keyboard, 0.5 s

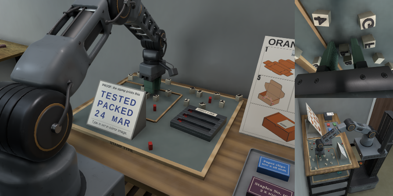R 20 434 886, 0 100 0, -60 -1 -80, 29. Base. Camera 469, 0 47 88, 100 0 0

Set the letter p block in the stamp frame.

> f1 x16
